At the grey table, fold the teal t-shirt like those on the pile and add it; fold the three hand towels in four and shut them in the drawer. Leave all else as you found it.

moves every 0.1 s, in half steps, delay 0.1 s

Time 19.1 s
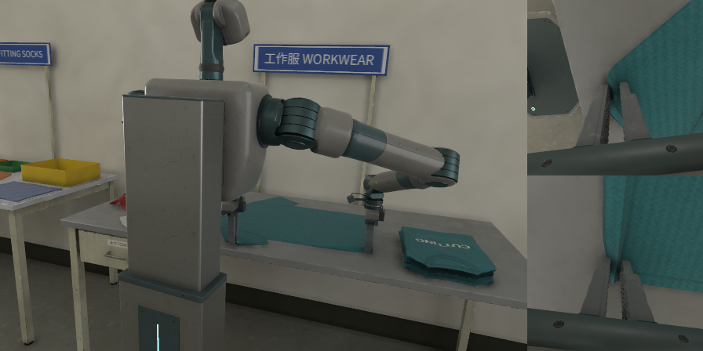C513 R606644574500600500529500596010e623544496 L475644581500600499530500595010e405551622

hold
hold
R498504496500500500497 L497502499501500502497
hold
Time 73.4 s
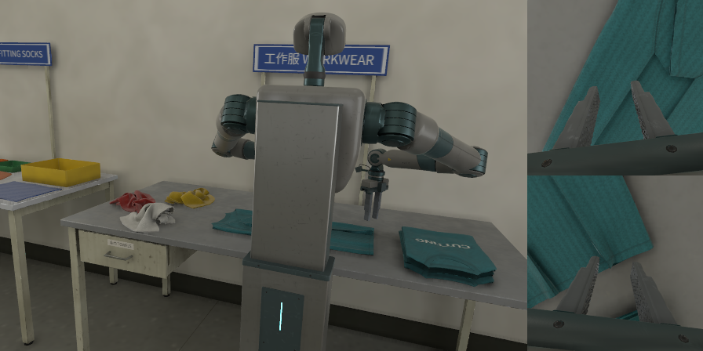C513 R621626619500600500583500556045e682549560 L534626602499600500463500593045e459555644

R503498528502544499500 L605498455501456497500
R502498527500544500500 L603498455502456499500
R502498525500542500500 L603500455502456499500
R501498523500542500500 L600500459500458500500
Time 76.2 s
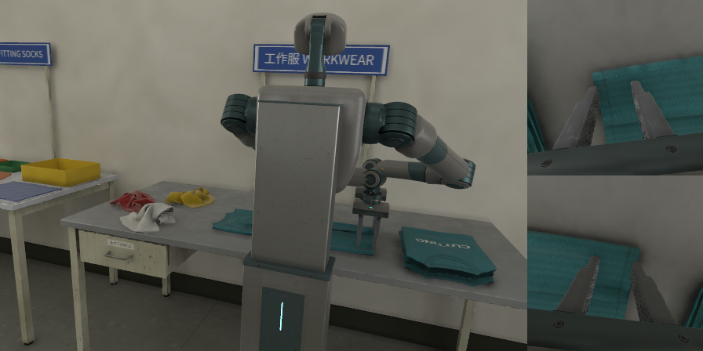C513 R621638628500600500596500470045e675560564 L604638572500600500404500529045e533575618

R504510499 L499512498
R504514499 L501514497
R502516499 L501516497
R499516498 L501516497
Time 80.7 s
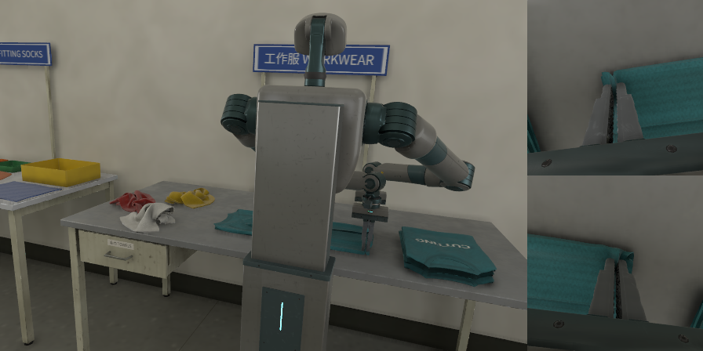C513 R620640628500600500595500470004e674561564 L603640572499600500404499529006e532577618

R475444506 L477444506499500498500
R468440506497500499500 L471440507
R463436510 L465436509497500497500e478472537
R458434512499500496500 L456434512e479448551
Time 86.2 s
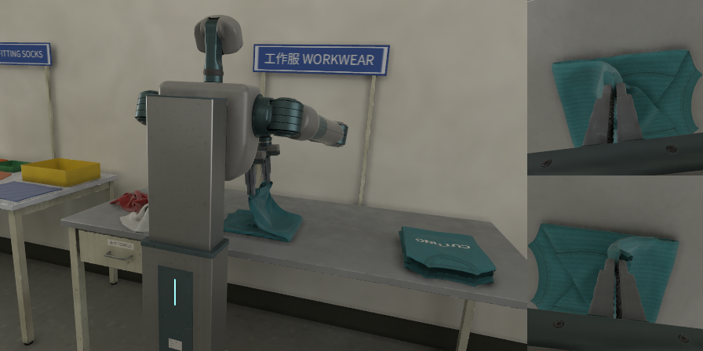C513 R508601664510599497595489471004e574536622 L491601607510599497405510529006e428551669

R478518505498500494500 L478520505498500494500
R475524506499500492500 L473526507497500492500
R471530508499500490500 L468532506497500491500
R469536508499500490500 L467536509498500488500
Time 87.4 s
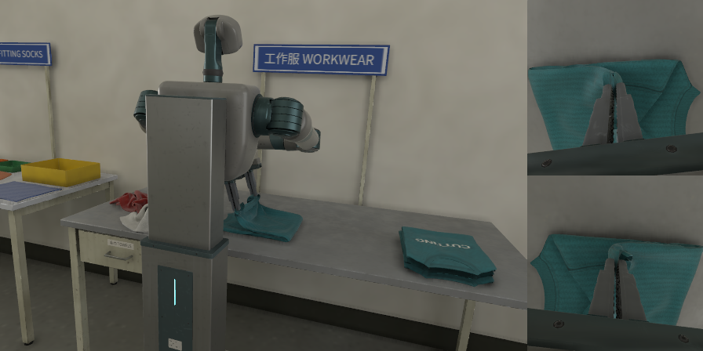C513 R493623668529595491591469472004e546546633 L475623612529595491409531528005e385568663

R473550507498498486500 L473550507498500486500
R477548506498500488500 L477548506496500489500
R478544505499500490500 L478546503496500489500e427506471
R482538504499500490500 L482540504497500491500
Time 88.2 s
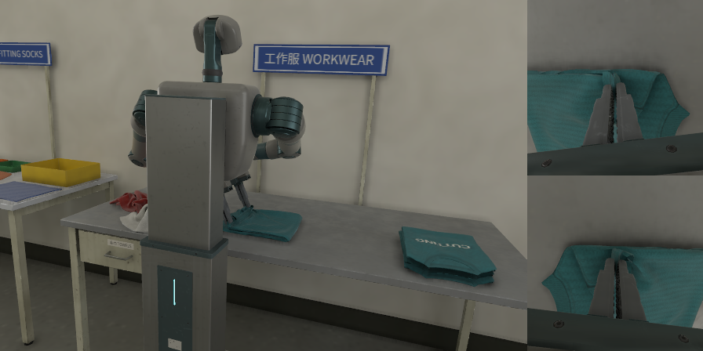C513 R486636671540591488587458473004e528553634 L469636614540591488413542527005e364572655

hold
hold
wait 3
R503498497
hold
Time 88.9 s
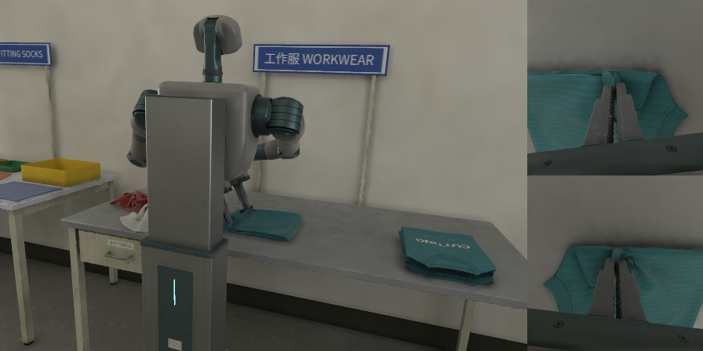C513 R486637671540591488587458473004e528553634 L468637614540591488413542527005e364572654

hold
R503498497500500500511 L501498497502500499510
hold
R501498497
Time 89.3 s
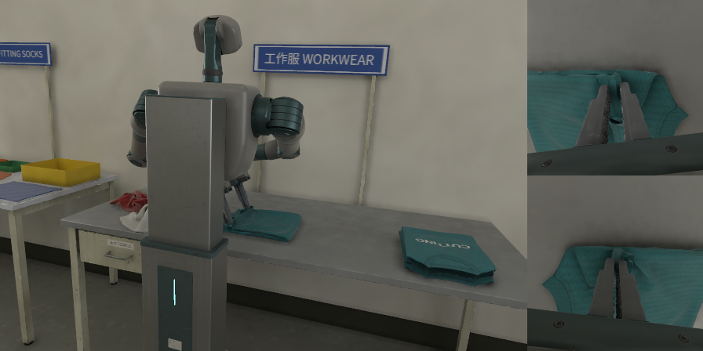C513 R486637671540591488587458473015e528553634 L468636614540591488413542527015e364572654

L501500497500500500500
hold
hold
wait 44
R501498497500500500513 L501498497500500500513
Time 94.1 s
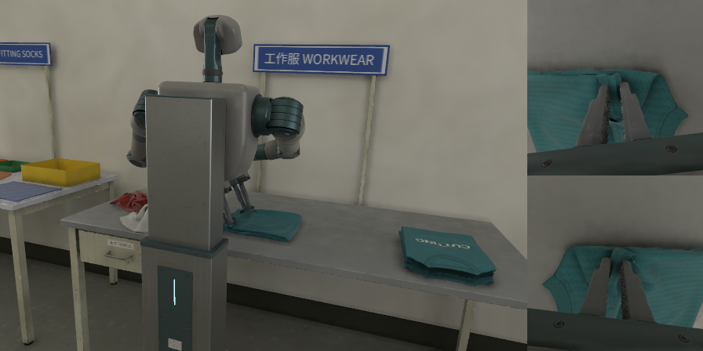C513 R486637671540591488587458473015e528553634 L469637614540591488413542527015e363573654

hold
hold
hold
R499498498501500502500 L499500498501500502500
R496500499502500506500 L496500499502500506500
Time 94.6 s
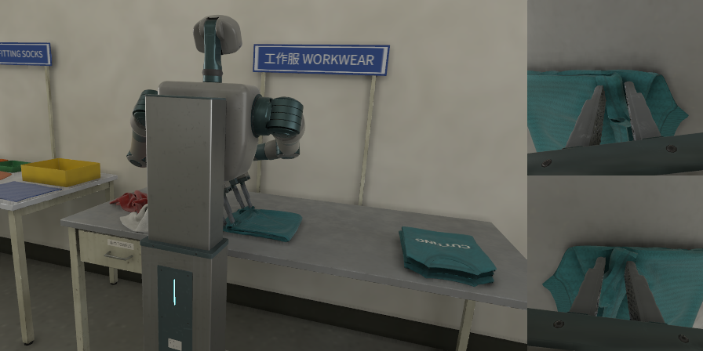C513 R486637671540591488587458473028e528553634 L469637614540591488413542527028e363572654

R490502501504500511500 L490502501504500511500
R484504503506500517500 L484504503506500517500
R478504505507500521503 L477504506507500521503
R471502508508500525500 L471504508508500525500
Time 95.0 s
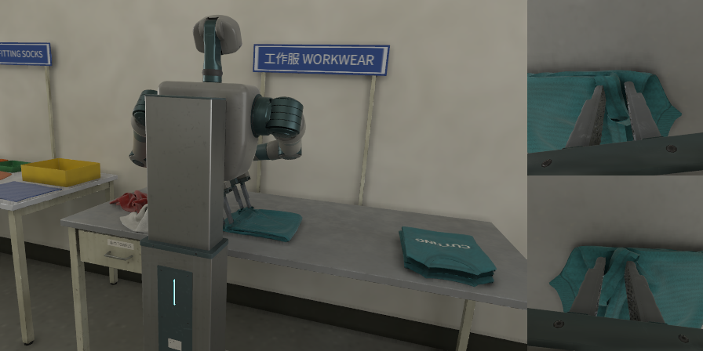C513 R484637671534593490589464472028e530553634 L466637615534593490411536527028e366572655

R461500511509500528500 L461502511509500527504
R451498512510500530500 L452500514510500530500
R446496514510500530504 L446496516511500532503
R447494513510500530500 L447494513511500532500e535478524
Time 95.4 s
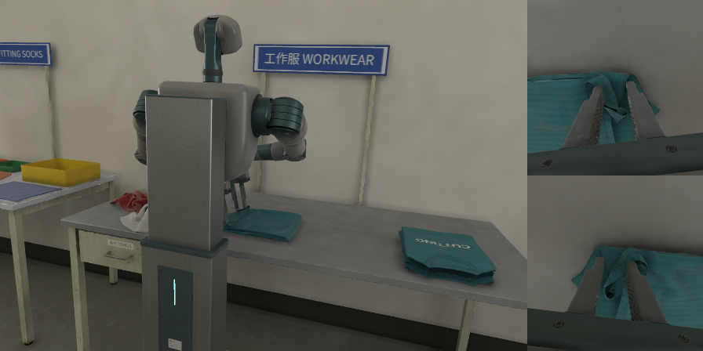C513 R476638674516599495594483471035e535555632 L458638618517599495406517529035e372570659

R458486512509500527505 L457486510507500527504
R473476507506500519500 L471476508504500520500
R486464502504500513503 L484464503504500513504
R492454501503500509500 L492454501503500509500
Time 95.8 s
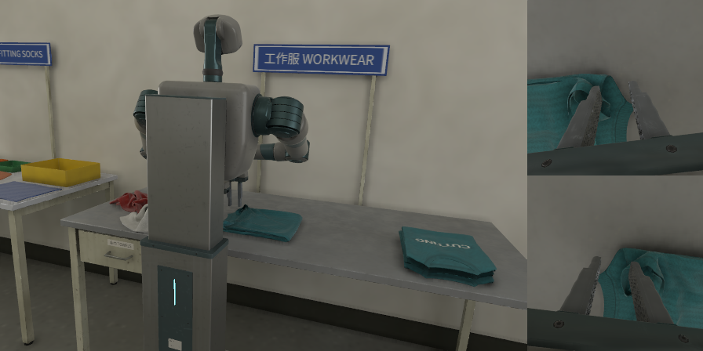C513 R470634676504600499595496470043e539556631 L452634620504600499404504529043e377567662

R496450499 L496450499503500508500
R497452499502500506500 L499454498
R499462498 L501464496501500504500
hold
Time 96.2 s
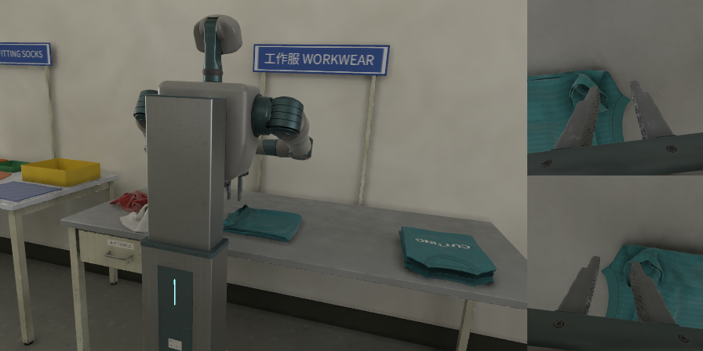C513 R469627676500600500596500470043e542552632 L452627620501600500404501529043e381563665

R501490496500500500503 L501490497
R501496497
hold
hold
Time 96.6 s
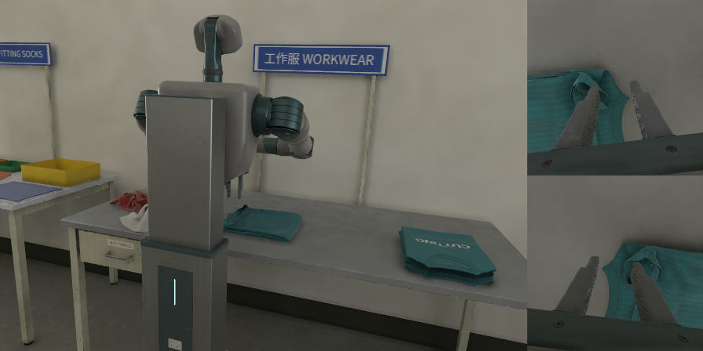C513 R469626676500600500596500470046e542552632 L452626620500600500404500529043e381563665

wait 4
L501500497
hold
hold
L503498497 B500497500
B499489501
B498477501
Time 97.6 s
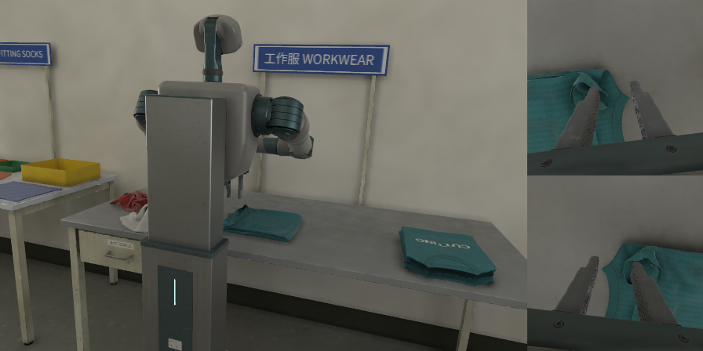C513 R469626676500600500596500470046e543552631 L452626619500600500404500529043e383563665

B498464501
B497454502
B496446502
B496440502
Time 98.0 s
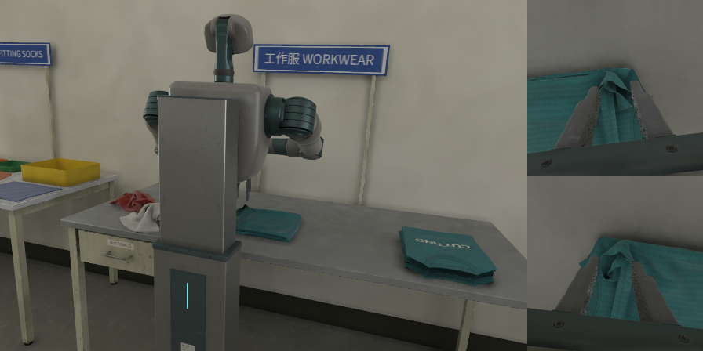C513 R482626670500600500596500471046e555552627 L465626614500600500404500529043e396563660

B496437503
B496436503
B495438502
B496442502
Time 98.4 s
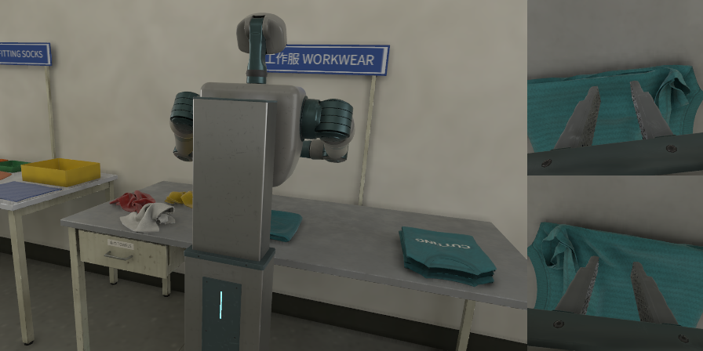C513 R509626659500600500596500472046e585552615 L493626603500600500404500528043e425563647

B496449502
B497457501
B498468501
B499480501
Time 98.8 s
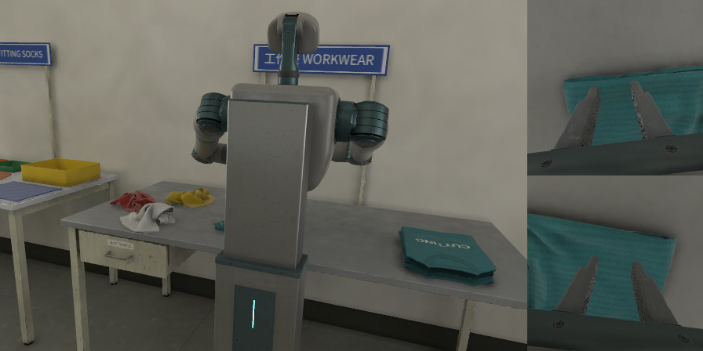C513 R527626652500600501596500472046e600552610 L511626596500600500404500528043e439563640

B499492500
hold
hold
hold
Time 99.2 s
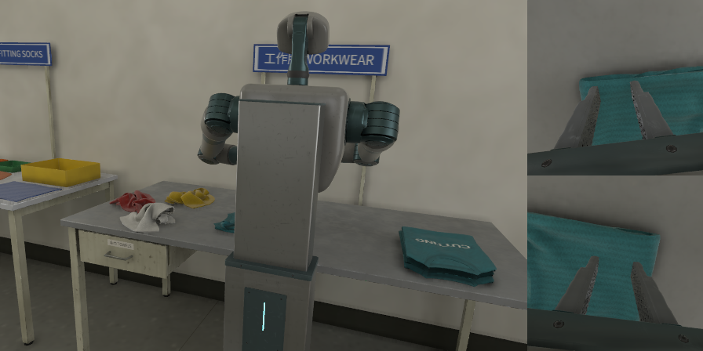C513 R531626650500600500596500472046e604552608 L515626594500600500404500527043e444563638

hold
hold
R509504495501500504500 L510504499501500504500
R515510495502500506497 L518512503502500506500
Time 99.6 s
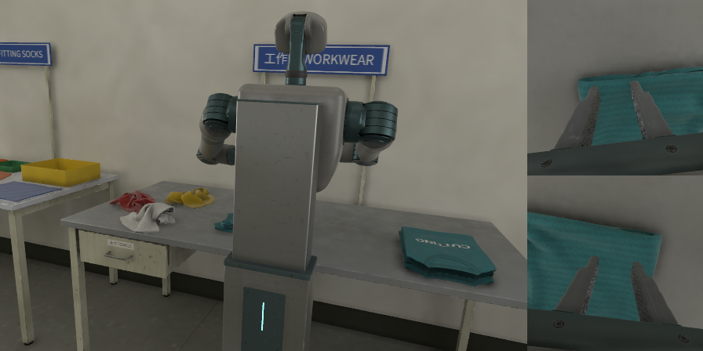C513 R531626650500600500596500472046e605552608 L515626594500600500404500527043e445563639

R527520494504500511500 L529520506504502511500
R536526493505500515500 L538526507504502513500
R544532493505502517500 L545530509505502515500
R544532493505502517500 L545532511505502517497
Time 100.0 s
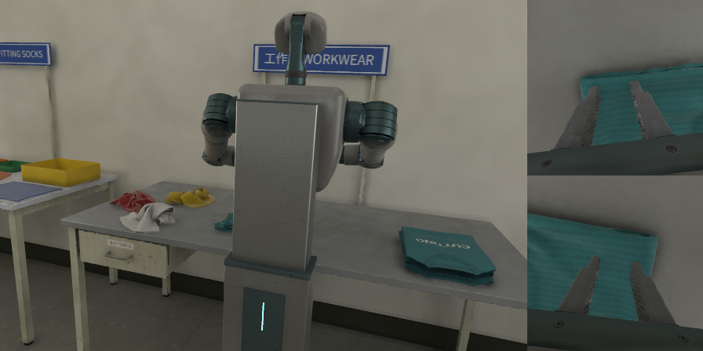C513 R536630650494600502596507472043e614556603 L520630595494600502404493528043e455566639

R542532493505502517500 L545532509505502517500e586496507
R539530492505500517497 L543530510505502517500e588480513
R536526493504500513500 L536524510506500513500e574478510
R529520493504500511500 L530518508505500509500
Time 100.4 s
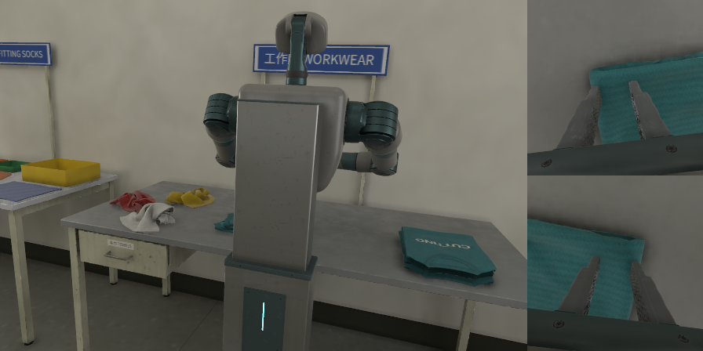C513 R543635649484599505594517472040e625561597 L527635597483598505406483529040e470564640

L518510503504500505500
R508504498
hold
hold
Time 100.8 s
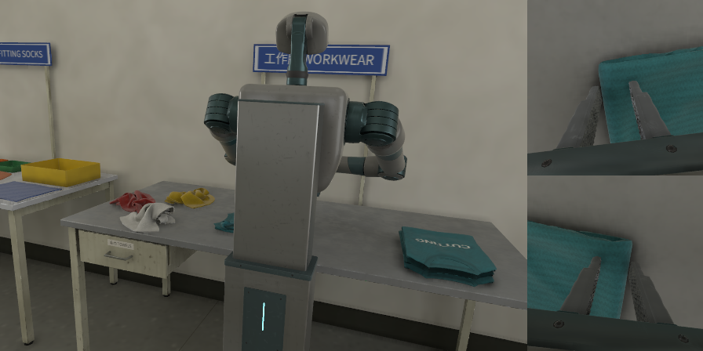C513 R546637649480598506594521472040e628562594 L530637598480598506406479528040e474564640

hold
hold
hold
L499500498
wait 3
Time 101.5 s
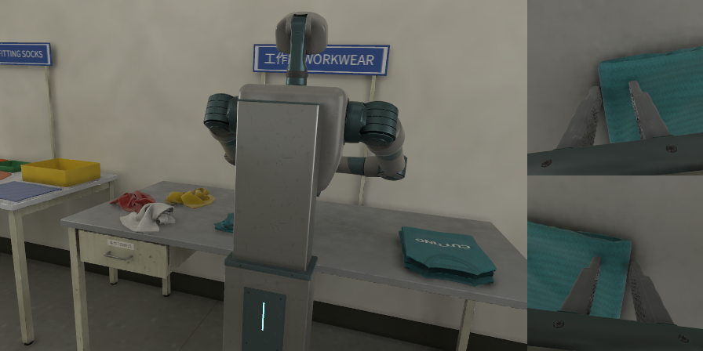C513 R546637649480598506594521472040e628562594 L530638598480598507406479528040e474564640

hold
R497500499 L498498501
hold
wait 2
R501502496500500500503 L503504495
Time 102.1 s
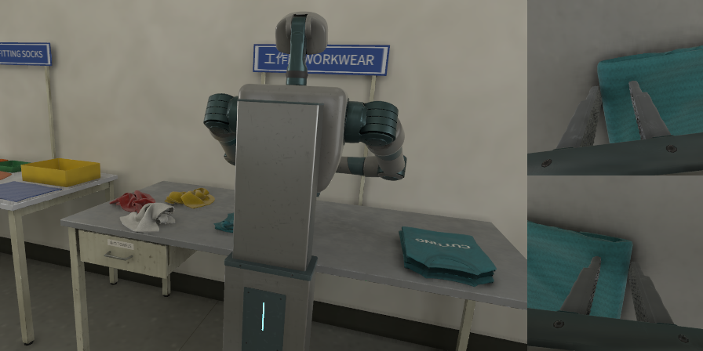C513 R546638649480598506594521472040e627562594 L530638599480598507406479528040e474564640

R504506492499500498505 L504508492499500498505
R506512492 L506512492
R506514492499500496500 L506516492499500496500
R505518494 L505518494
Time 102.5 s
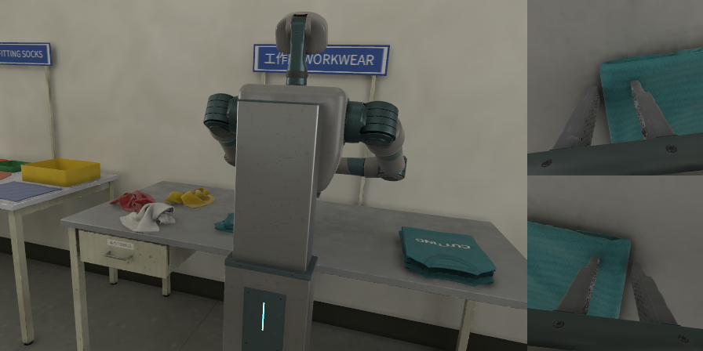C513 R547640648481598506594520472045e627563594 L531639598481598506406480528045e474565640

R503520495 L501520496
R501518497 L499518498
R499514498 L499516498
R499508498
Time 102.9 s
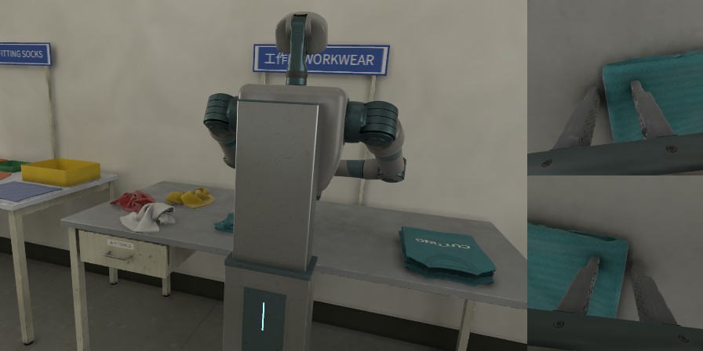C513 R547643648482598506594519472045e627565594 L531643597482598506406481529045e473567639

hold
L499504498
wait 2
R497502499501500502495 L497504499501500502495
R496502499501500504490 L496504499501500504490
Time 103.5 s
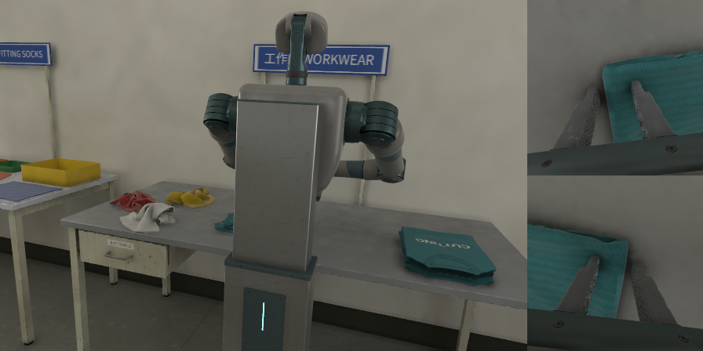C513 R547643648482598506594519472045e627565593 L531643597482598506406481529045e473567639

R492502500502502508500 L492504500502500508500
R494500500502502508493 L492502500502500508493
R492500500502500508500 L490502501503500510500
R492500500502500508497 L490502501503500510496
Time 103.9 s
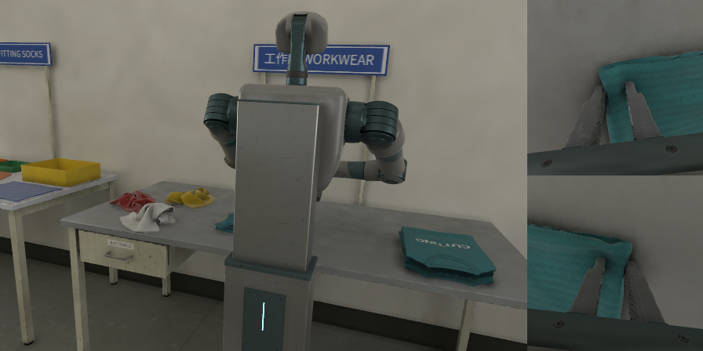C513 R546643648478597507593523471028e628566592 L531643598479597507407478528029e475567638

R492500500503500510500 L490502501503500510500e520490502
R492500500503500510495 L490502501503500510495e525480507
R492500500504500511500 L488502502504500511500e530476508
R492502500504500511496 L490502501504500511496e533476506
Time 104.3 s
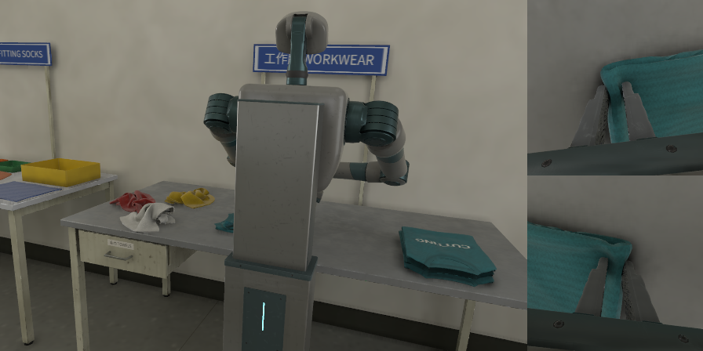C513 R545643648473596508592528472021e629567590 L530643598473596508408472528021e479565639

R494500500504500511500 L490502501504500513500e537476505
R494500500504500513491 L490502501504500513491e539476505
R494500500504500513500 L490502501504500513500e539478503
R494500500504500511500 L492500500504500511500e534478502
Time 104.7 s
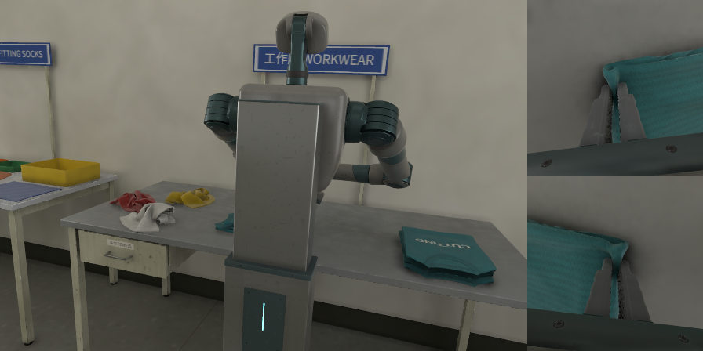C513 R544643648466593510589536473010e632569587 L529643598466594510411465527010e486561640

Le523486501
hold
hold
R497500499500500500495 L497502499500500500495
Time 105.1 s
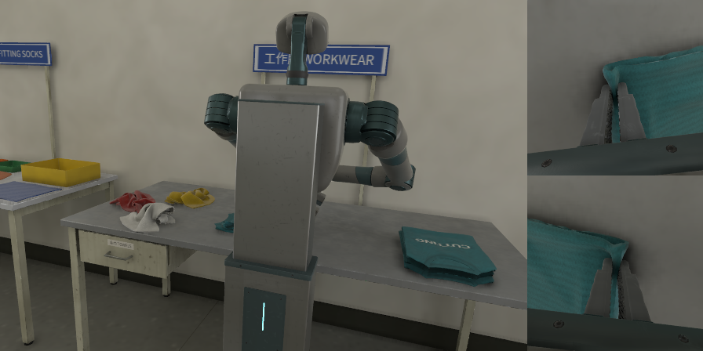C513 R544643649462592511588540473009e633570586 L528643598462592512412461527009e489559640

R497500499500500500495 L497502499500500500495
hold
hold
hold
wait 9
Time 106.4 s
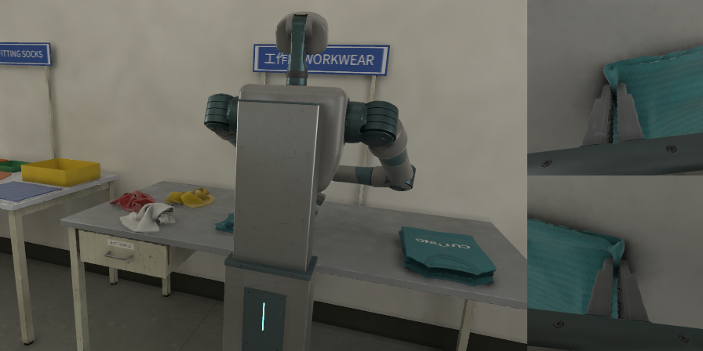C513 R543643648462592511588540474007e633570586 L528643599462592511412460527006e489559640

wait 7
R498496501 L497496499
R496490499499500498500 L496490499499500498500
R494484500 L494484500
R494480500499500496500 L494480500499500496500
R494476500 L494476500
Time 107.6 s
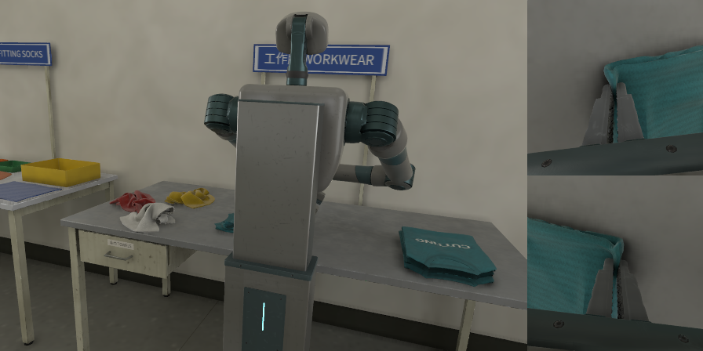C513 R543641649463592511588539473007e633569587 L528641599463592511412461527006e488558641

R494472500499500496500 L494474500499500496500
R494470500499502496500 L494470500499500496500
R494468502499502496500 L494468500499500496500
R492466502499500496500 L493466498499500496500
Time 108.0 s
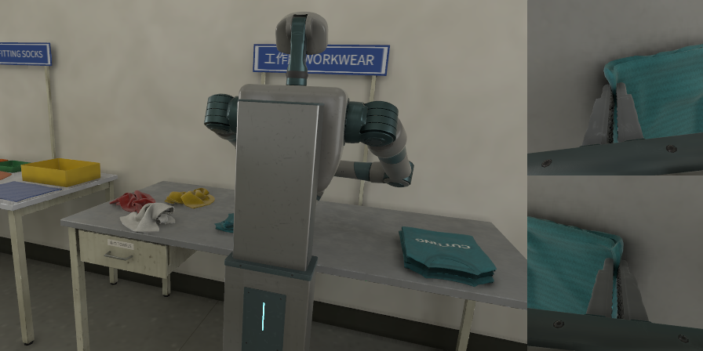C513 R542636649465593511589536473007e632567589 L527636599465593510411464527006e485555643

R492464500499500496500 L492466500499500496500
R492462500498500494500 L490464501499500496500
R490460501500500494500 L490462501499500496500
R490460501498500494500 L490460501498500494500
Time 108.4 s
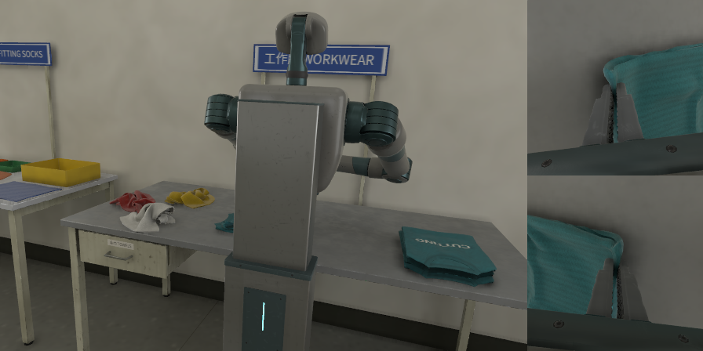C513 R541630649468594510590534472007e631563592 L525630599468594510410467527006e482552644

R490458501498500494500 L490458501498500494500
R490456501498500492500 L488456502498500494500
R486454502498500492500 L488454502498500494500
R486452502498500492500 L486454502498500492500e468466512
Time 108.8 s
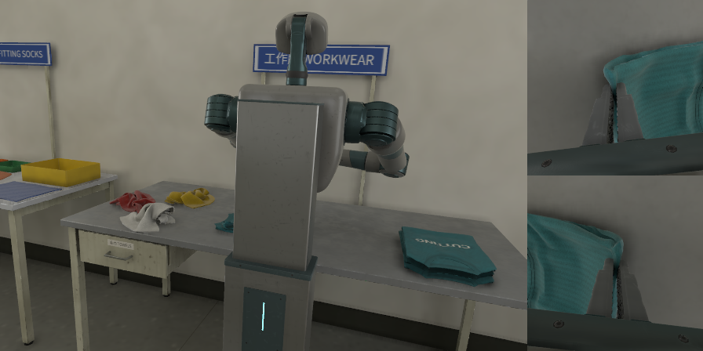C513 R539623650471595509591530472007e628558596 L524623600472595509409470528006e478547646

R486450502498500492500 L486452502498500492500e466464513
R486450502498500492500 L486450502498500492500e466460513
R488448502497500490500 L487450500498500492500
R490448501497500490500 L489448499498500492500
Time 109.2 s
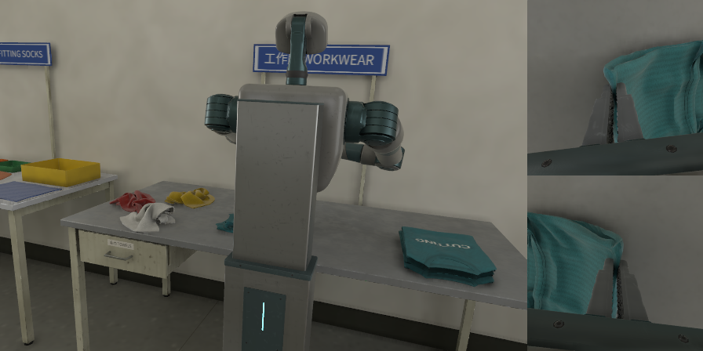C513 R537616651475597508592526472007e626554599 L521616601476597508408474528006e474542648

R490444501497500490500 L490446501498500492500
R494444500497500490500 L492444500496500493500
R496442499497500490500 L496442499496500493500
R497440499498500492500 L497442499498500492500
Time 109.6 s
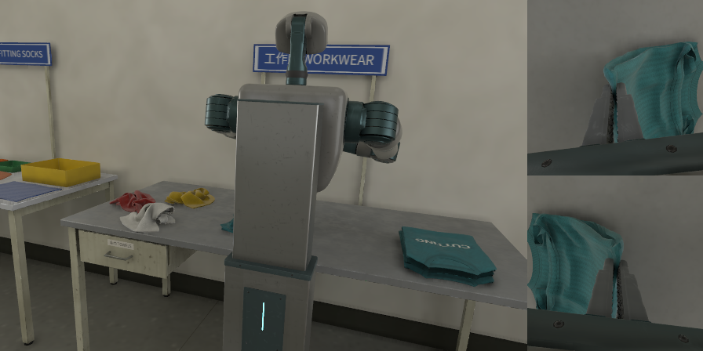C513 R535606651481598506594519471007e621545604 L520606601481598506406480529006e468534650

R499438498498500492500 L501440497498500492500
R503438497498500492500 L501438497498500492500
R503436497498500492500 L503436495498500494500
R503436497 L503436495498500494500
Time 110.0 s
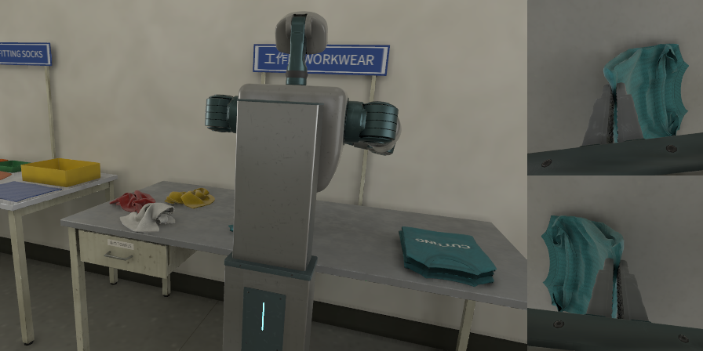C513 R535595651486599504594515471007e619538607 L520595601485599505406485529006e465527651

R503434497498500494500 L505434496498500494500
R505432496498500492500 L505434496498500492500
R505432494498500492500 L505432496
R503430497498500492500 L505432494498500494500
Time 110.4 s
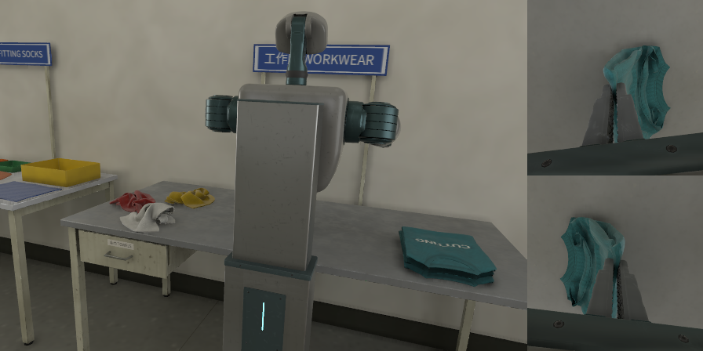C513 R536586651489599503595512471007e618532609 L520586601489599504405488529006e463521651

R505432494498500492500 L506432494496500493500
R505430496498500492500 L507432496496500493500
R507430496498500492500 L505432496498500492500
R507430496498500492500e490444507 L505432496498500494500
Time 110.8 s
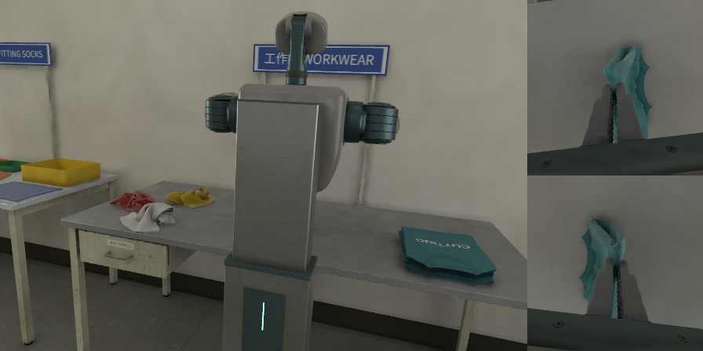C513 R537573651493600502595507471007e615522611 L521573601493600502405493529006e460510651

R507430496e490430503 L505432496498500494500e488472495
R508430493498506494500e497420499 L505430496496504495500e481452491
R513428494499510496500e501424496 L503426497499510496500e481450493
R518424490499514496500e509416489 L503424497499514496500
